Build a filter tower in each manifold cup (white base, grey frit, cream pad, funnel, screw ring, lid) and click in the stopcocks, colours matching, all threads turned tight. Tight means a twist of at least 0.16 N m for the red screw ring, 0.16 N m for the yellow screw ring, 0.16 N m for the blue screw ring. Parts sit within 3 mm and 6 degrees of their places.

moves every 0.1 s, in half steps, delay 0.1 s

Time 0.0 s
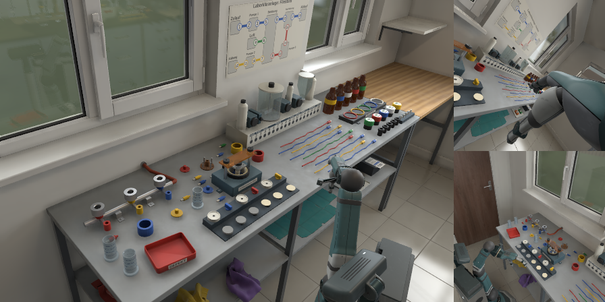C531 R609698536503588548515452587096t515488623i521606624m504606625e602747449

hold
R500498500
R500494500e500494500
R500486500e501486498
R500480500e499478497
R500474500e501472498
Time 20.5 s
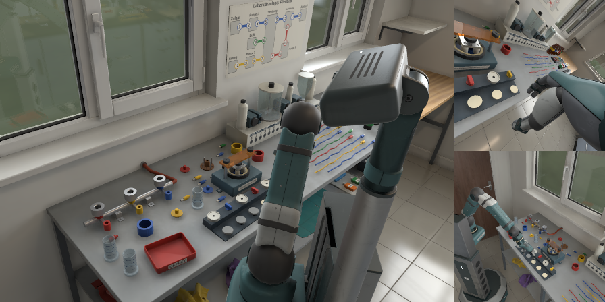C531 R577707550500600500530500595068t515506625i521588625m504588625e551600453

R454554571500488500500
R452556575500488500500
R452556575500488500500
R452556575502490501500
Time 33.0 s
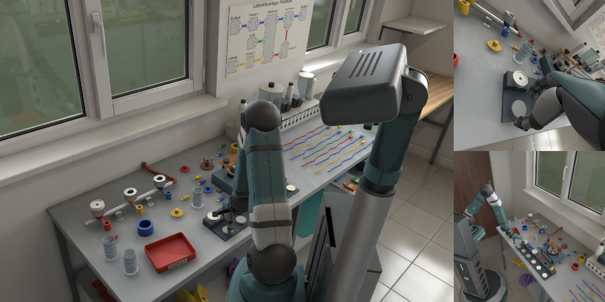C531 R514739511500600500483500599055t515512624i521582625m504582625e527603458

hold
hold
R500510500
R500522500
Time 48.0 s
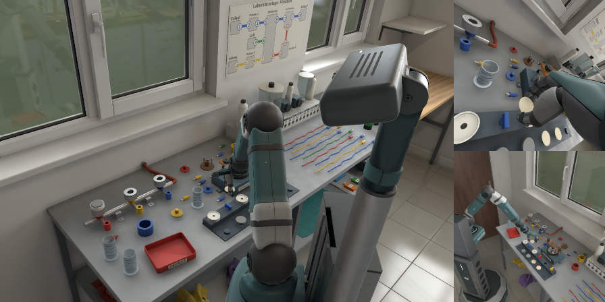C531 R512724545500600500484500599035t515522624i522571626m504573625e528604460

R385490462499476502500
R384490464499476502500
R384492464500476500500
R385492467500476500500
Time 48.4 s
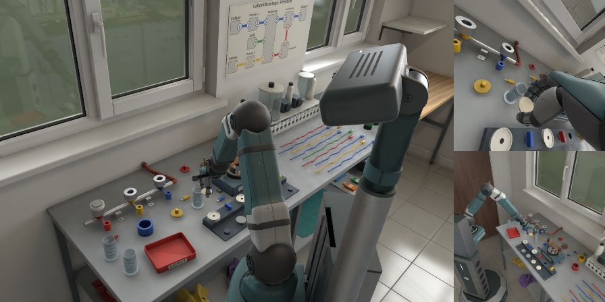C531 R489722537500600500468500595035t515522624i522571626m504573625e520602456

R385494467499478502500
R383494468499478502500
R382494470500478500500
R383492472500478500500
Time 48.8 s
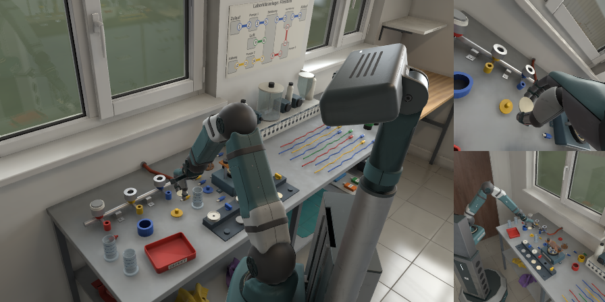C531 R466720530500600500453500588035t515522624i522571626m504573625e511603454

R384492475500480500500
R383492477500480500500
R383494477500480500500
R382494479499482502500
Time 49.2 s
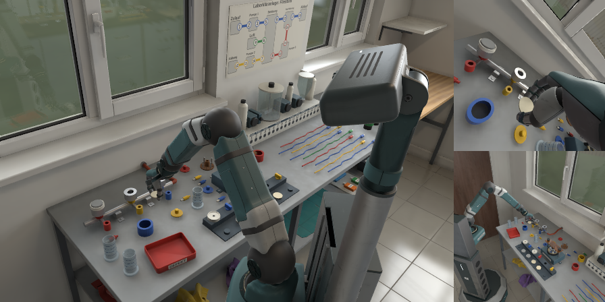C531 R442719525501600500439501580035t515522624i522571626m504573625e502607453

R383492481501484503500
R382492483501484503500
R382494483500484500500
R386494485500486500500
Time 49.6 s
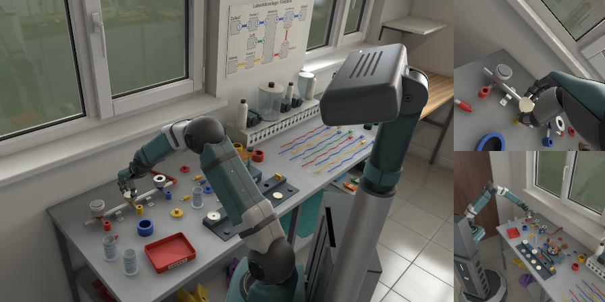C531 R418717522500600500430500571035t515522624i522571626m504573625e491614452

R390494489502486501500m500497499
R409506491501490503500
R434524494501494503500m500498499
R462530496
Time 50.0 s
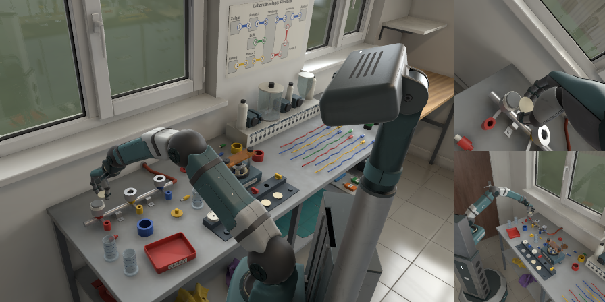C531 R397717519501600500423501564035t515522624i522571626m504572625e481624453

R483522499500498500500
R496510498
Rt500505500m500498500
hold
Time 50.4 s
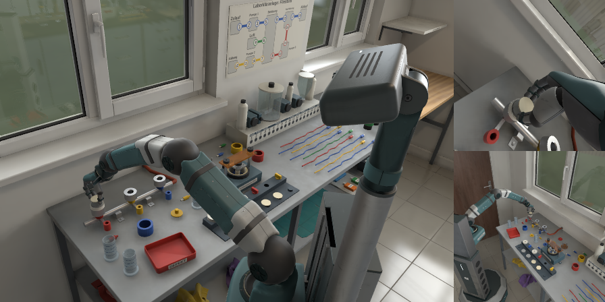C531 R391722519501600500422501563035t515522624i522571626m504572625e478630454

R500500500
Ri499497500
R500506500
R500516500
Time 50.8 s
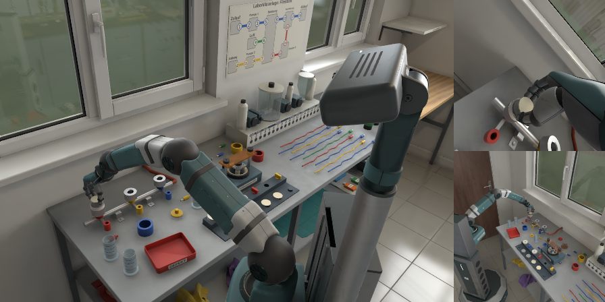C531 R392722519500600500422500563036t515521625i522571626m504572625e478630454

R498520499
R498516499
R500510500
hold
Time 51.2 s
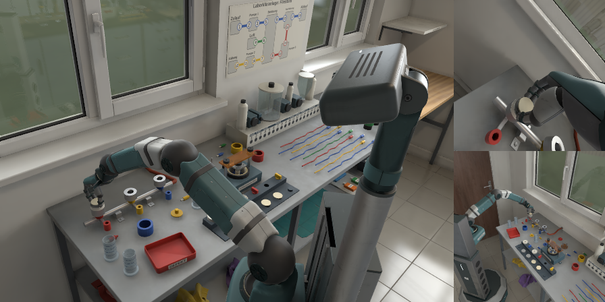C531 R391725519500600500422500563036t515521625i521571626m504572625e477632454

hold
hold
hold
R500502500t500504499i500497499m500499500
Rt500501500i500499500
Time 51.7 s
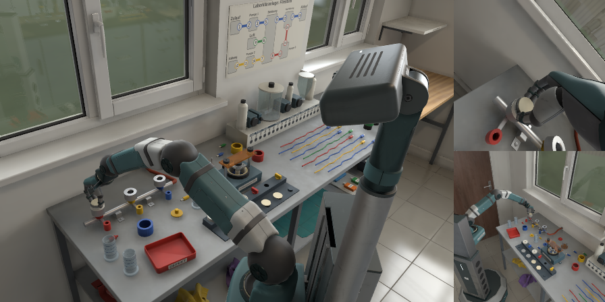C531 R391725519500600500422500563036t515521625i521571626m504572625e477632455

Rt500499500i500501500m500501500
Rt500497500i500504500m500504500
Rt500495500i500506500m500506500
R500502500t500492500i500509500m500511501
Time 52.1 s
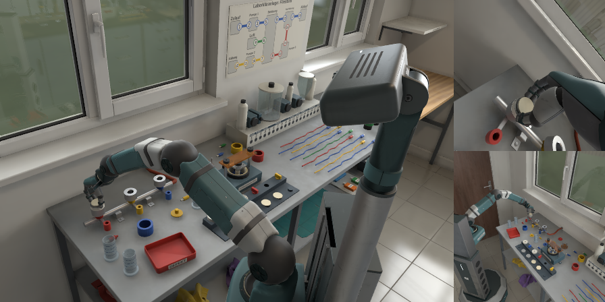C531 R391726519500600500422500563040t515519625i521574626m504574625e477632455

Rt500495499i500506499m500506500
Rm500502500
R500492500t500495500i500505500m500504500
R501474498
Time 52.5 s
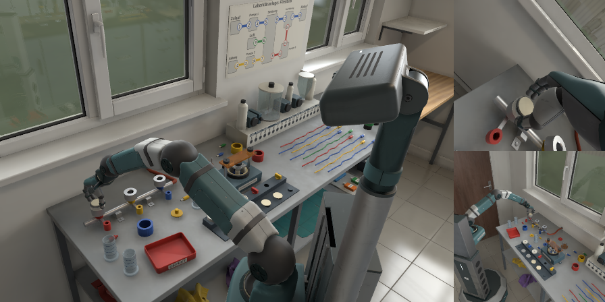C531 R391726519500600500422500563053t515513624i521581625m504581625e477632455

R504456491
R515452472500498500500
R525460450500496500500
R538480427500494500500
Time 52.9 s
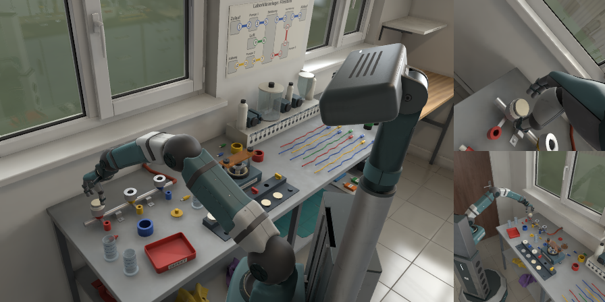C531 R393718515500600500422500562062t514508625i521585626m504585625e479626452

R548498410500492500500
R552508401500492500500
R552510396498492499500
R551512398498490499500
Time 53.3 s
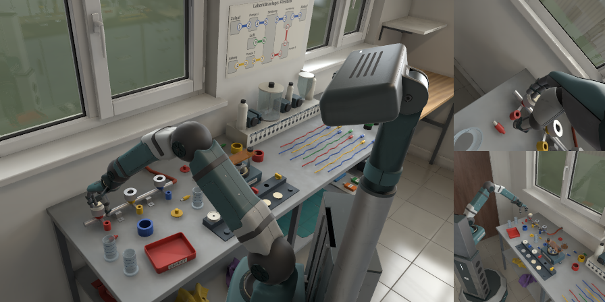C531 R403717497499600501419499558062t514508625i521585626m504585625e485612443

R547516407498490499500
R536526431498492499500
R521532455
R507526479
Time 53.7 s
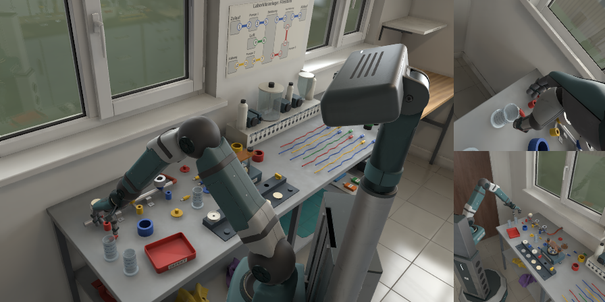C531 R413721480500600500415499553062t514508625i521585626m504585625e490604436

R502516492
hold
hold
hold
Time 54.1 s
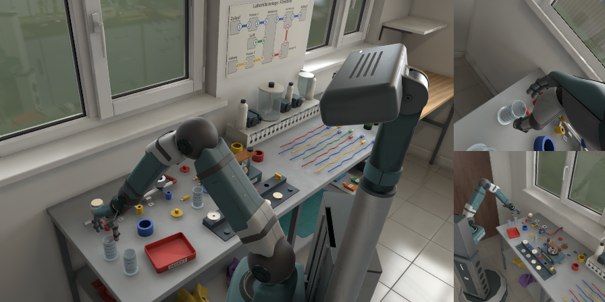C531 R413724478500600500415500553062t514508625i521585626m504585625e489605436

R498516499500498500500
R499532497
R501546498
R501546498500500500500
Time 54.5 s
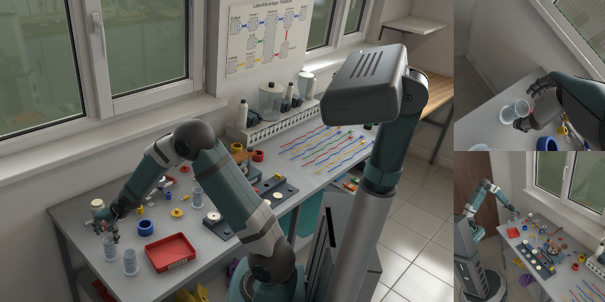C531 R413728478500600500415500552062t514508625i521585626m504585625e487607437

R500536500
R500520500
hold
hold
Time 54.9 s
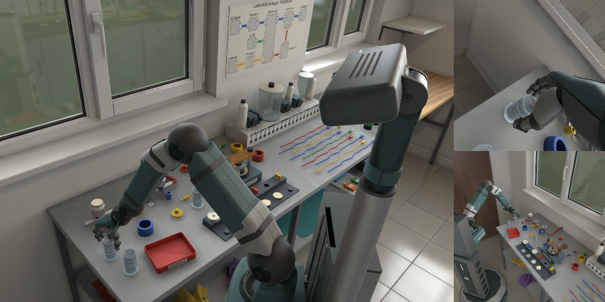C531 R413735478500600500415500552062t514508625i521585626m504585625e484611439

R500500500
hold
Rt501506500i500495500m500494500
Rt501512500i500489500m500488500
Ri500489500m500488500
Rt500511500i500488500m500488500
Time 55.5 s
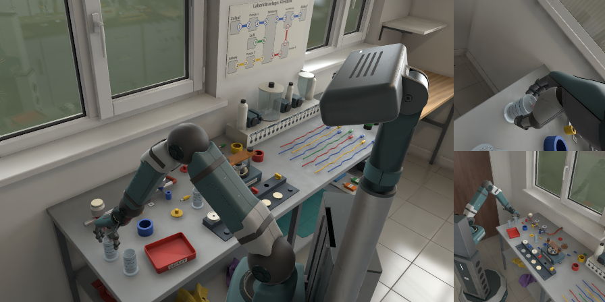C531 R413735478500600500415500552046t515516625i521577626m504577626e484611439

Rt500509500i500494500m500495500
Rt500499500m500499500
Rt500503499i500497499m500499499
Rt500508498i500494499m500497499
R500498500t501512497i500494498m500496498
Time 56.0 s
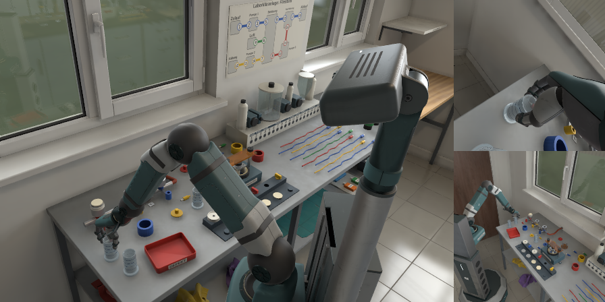C531 R413735478500600500415500552037t515519625i521571626m504571626e484611439

R500480500t501511498
R500460500t501512498i499492498m501494499
R499434502
R497420505
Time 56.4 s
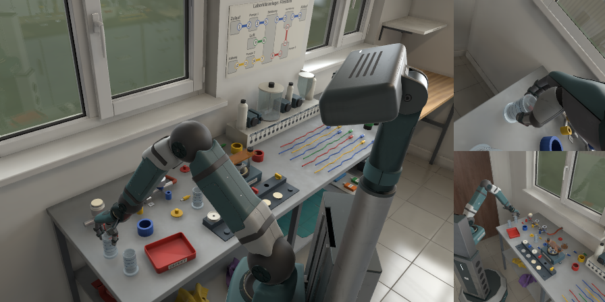C531 R413729478500600500415500552035t515521624i521571625m504571625e486609438

R489424524500502500500
R477440545500504500500
R464452567500508500500
R459456580500508500500
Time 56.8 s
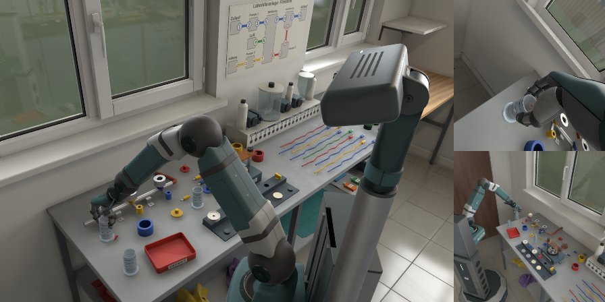C531 R410715484500600500416500554035t515520624i521570625m504571626e491603435

R456456585500508500500
R457454588500508500500
R457454588500508500500
R458458586502508501500
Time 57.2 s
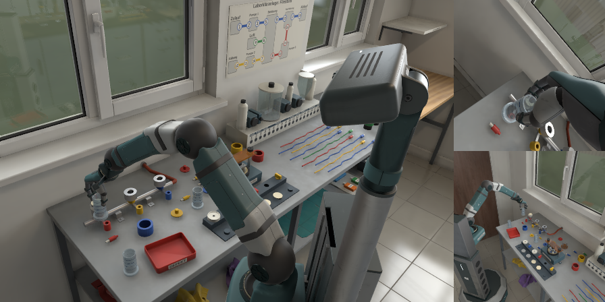C531 R400706502501600500419501559035t515520624i521570625m504571626e488609441

R463470575502506501500
R469484563502504501500
R477508545502504501500
R487526529
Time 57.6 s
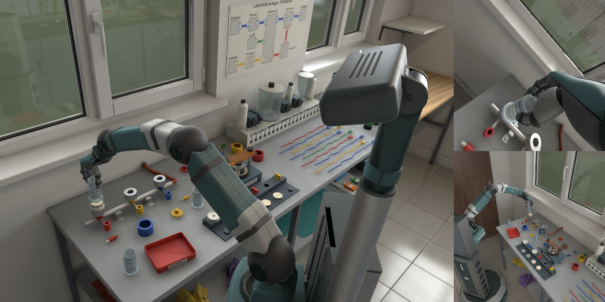C531 R393700516501600500422501562035t515520624i521570625m504571626e483618449

R493526515
R497514505
R499506502
R500502500
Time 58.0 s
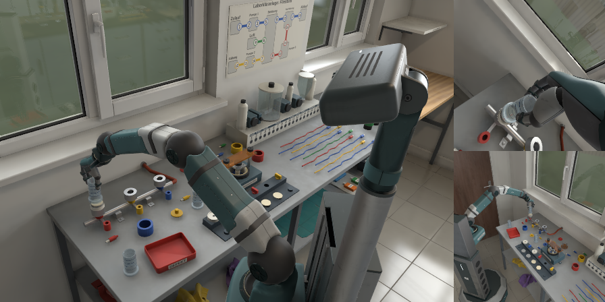C531 R391705519500600500422500563035t515520624i521570625m504571626e481623451

hold
hold
R502506501
R503516503
R503522503
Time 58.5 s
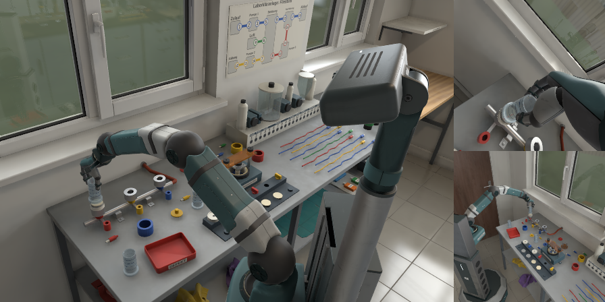C531 R391706519500600500422500563035t515520624i521570625m504571626e481623451

R502522501
R500516500
R500510500
hold
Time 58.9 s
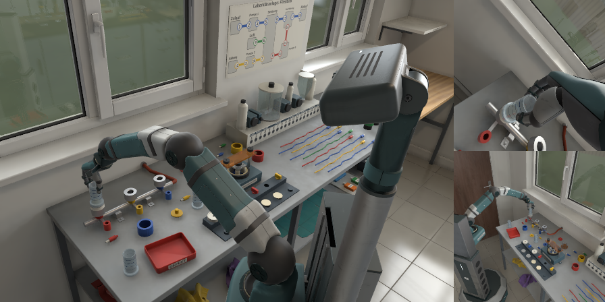C531 R392710519500600500422500563035t515520624i521570625m504571626e480625452

hold
Rt501509499i500495500m500496499
R500500500t500503500i500498500m500499500
Rt500499500i500501500m500501500
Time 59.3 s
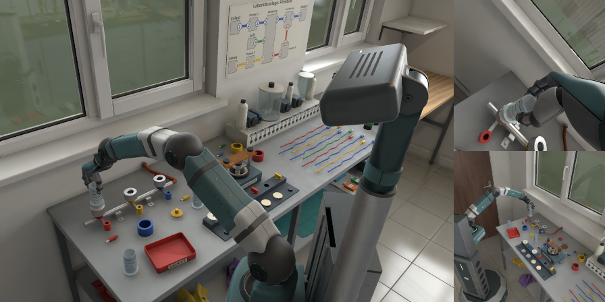C531 R392710520500600500422500563036t516520625i521570626m504571626e480625452

Rt500497500i500503500m500503500
R500500500t500495500i500505500m500505500
Rt500491500i500510500m500511500
Rt500495500i500508500m500508500
hold
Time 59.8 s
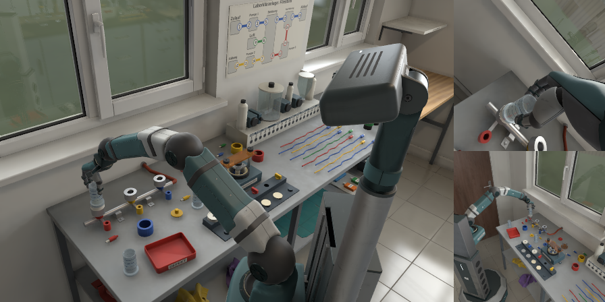C531 R392710520500600500422500563048t515514625i521577626m504577626e480625452

R500494500t500496500i500505500m500505500
R500476500t500493500i500507500m500507500
R504456502500502500500
R514440504m500503499
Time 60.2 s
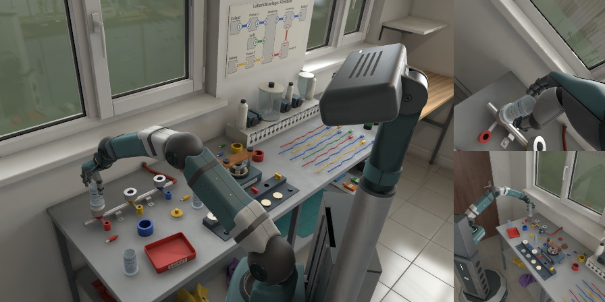C531 R392708520500600500422500563062t515508625i521585626m504585626e481624452

R528438506500504500500
R550458512500506500500
R571486518500510500500
R589510521498512499500
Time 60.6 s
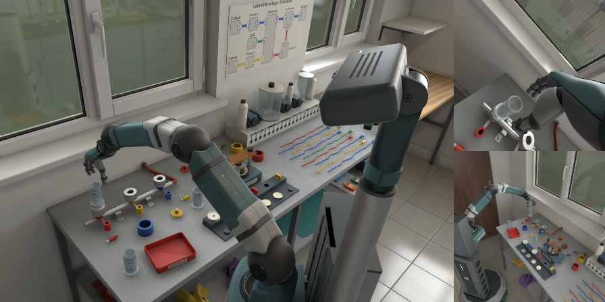C531 R399697521500600500425500566068t515505625i522588626m504588625e488615450

R601522525498514499500
R606526527500516500500
R608526528500516500500
R610526529500516500500
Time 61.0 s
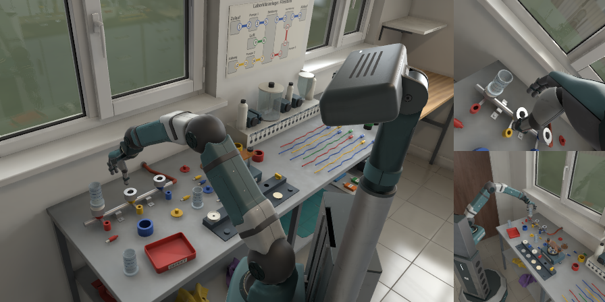C531 R417701526500600500431500572068t515505625i522588626m504588625e495609450

R610526529498518499500
R610526529498518499500
R608526528501518498500
R610526529501518498500
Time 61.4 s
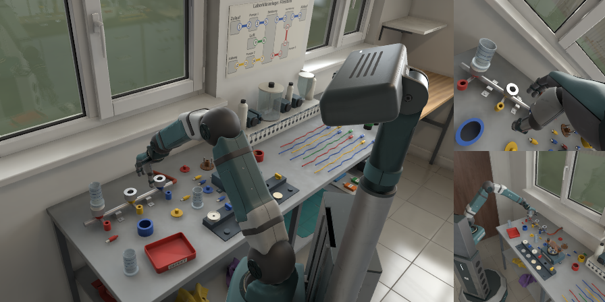C531 R439706531500600500441500581068t515505625i522588626m504588625e503605451

R610526529500520500500
R611528527498520499500
R611528527498520499500
R610526529501520498500
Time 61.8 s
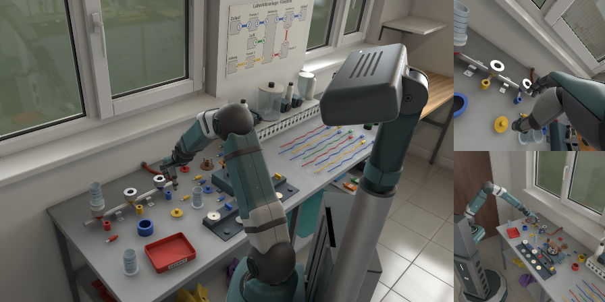C531 R461712537500600500453500588068t515505625i522588626m504588625e511603453

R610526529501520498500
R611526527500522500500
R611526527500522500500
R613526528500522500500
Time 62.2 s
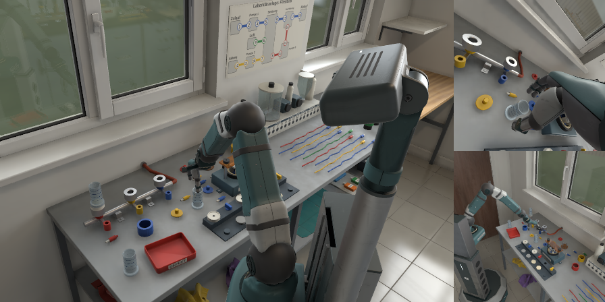C531 R484717542500600500467500594068t515505625i522588626m504588625e518603457

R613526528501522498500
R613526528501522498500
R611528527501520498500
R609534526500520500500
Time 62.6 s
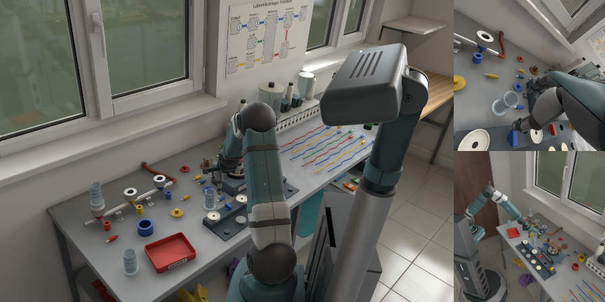C531 R506723548500600500482500598068t515505625i522588626m504588625e526605461

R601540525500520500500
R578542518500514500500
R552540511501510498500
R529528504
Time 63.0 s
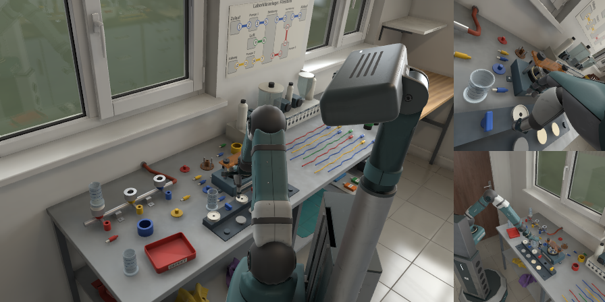C531 R525731553500600500495500600068t515505625i521588626m504588625e533610468

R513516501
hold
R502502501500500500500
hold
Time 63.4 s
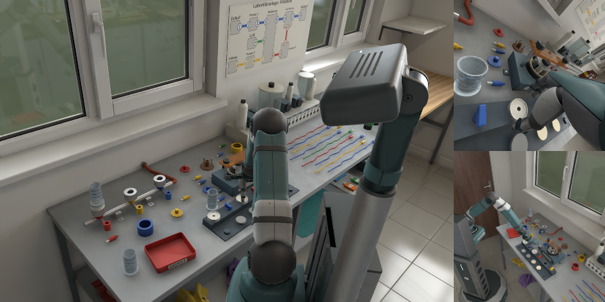C531 R529735554500600500497500600068t515505625i521588626m504588625e535613470

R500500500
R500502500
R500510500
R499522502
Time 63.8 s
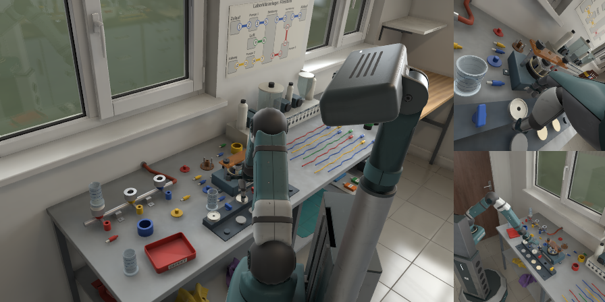C531 R529735554500600500497500600068t515505625i522588626m504588625e535613470

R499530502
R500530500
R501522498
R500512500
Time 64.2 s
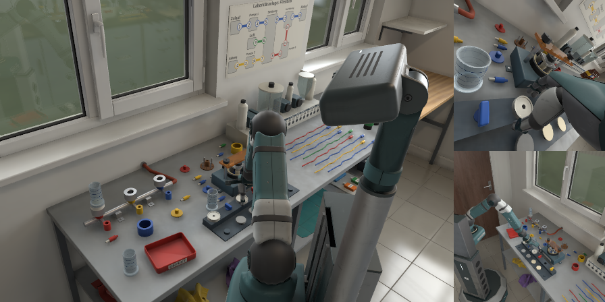C531 R529741554500600500497500600068t515505625i521588626m504588625e535617473

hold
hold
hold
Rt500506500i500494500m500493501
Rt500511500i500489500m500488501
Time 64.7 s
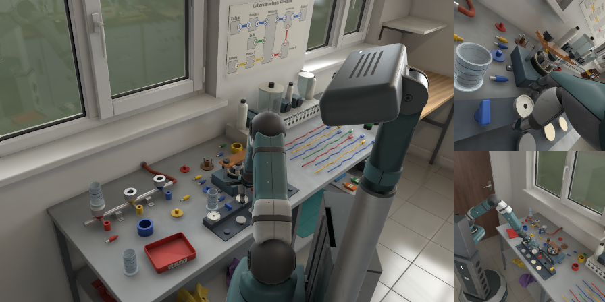C531 R529742554500600500497500600068t515505625i521588626m504588625e535618474

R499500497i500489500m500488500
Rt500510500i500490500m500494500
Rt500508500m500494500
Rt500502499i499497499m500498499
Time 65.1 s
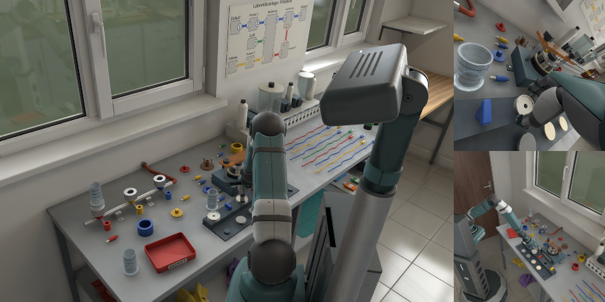C531 R529742554500600500497500600046t515515625i522576626m504576626e535617474

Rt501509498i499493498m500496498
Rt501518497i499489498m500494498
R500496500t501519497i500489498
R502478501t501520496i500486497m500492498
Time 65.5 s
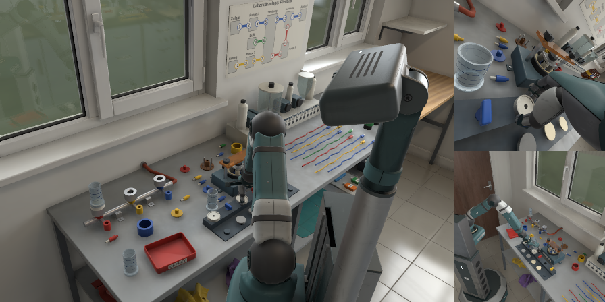C531 R529742554500600500497500600043t516516624i521574625m504575625e535617474

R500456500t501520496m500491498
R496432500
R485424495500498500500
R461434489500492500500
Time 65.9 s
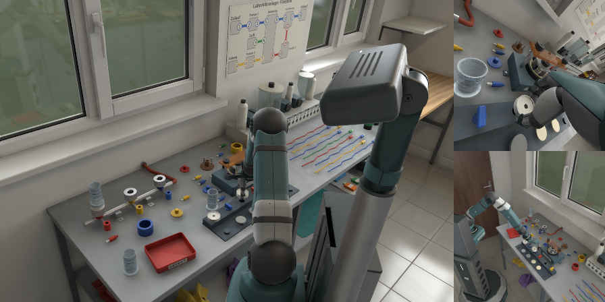C531 R528732554500600500497500600043t516517624i522574625m503574625e535613470

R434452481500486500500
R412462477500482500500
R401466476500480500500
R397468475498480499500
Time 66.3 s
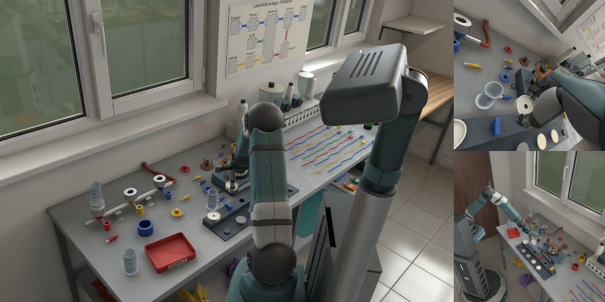C531 R514722550500600501487500599043t516517624i522574625m503574625e530605462

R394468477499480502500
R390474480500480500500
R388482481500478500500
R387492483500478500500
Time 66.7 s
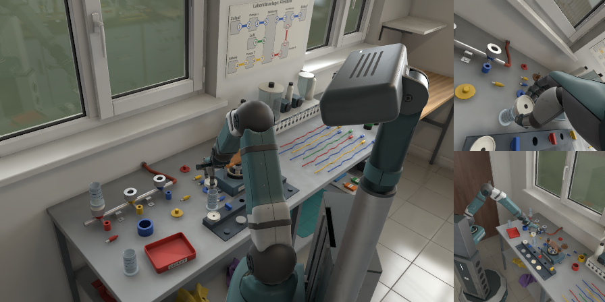C531 R493716545500600500472500596043t516517624i522574625m503574625e523603457

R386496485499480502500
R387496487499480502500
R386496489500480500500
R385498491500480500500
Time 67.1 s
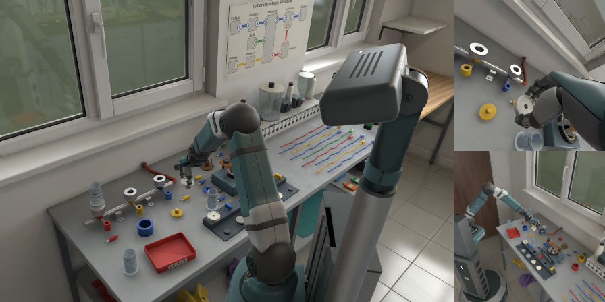C531 R470715542500600500458500591043t516517624i522574625m503574625e514604457

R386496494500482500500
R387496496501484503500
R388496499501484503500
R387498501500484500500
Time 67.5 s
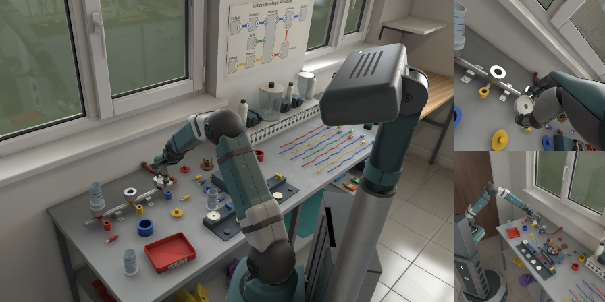C531 R447714542500600500447500585043t516517624i522574625m503574625e505610458

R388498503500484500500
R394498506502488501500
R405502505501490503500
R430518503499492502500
